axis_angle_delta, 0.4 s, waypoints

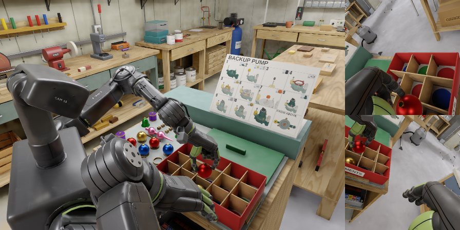R 218 -260 1124, 0 0 -100, 100 0 0, 96, tips 15 -12 123, 21 106 124, 4 106 125, -13 107 122, -28 104 102. L 438 -59 1007, -4 -5 -100, -92 40 1, 27, tips 15 -18 124, 15 -75 125, 6 -44 67, -10 -41 59, -21 -41 54. Base. Camera 72 -526 1531, 41 77 -48, 87 -49 -3

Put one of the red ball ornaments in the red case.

right position: 0.0 0.0 0.0
left position: 2.2 -9.9 -0.4; rotation: -0.69 -0.72 0.07 0.4; gripper: 1.2; thumb: 0.0 -0.5 0.0; index: 0.0 0.6 -0.1; middle: 0.0 0.0 0.0; ring: 0.0 0.0 0.0; little: 0.0 0.0 0.0
base: 0.0 0.0 0.0
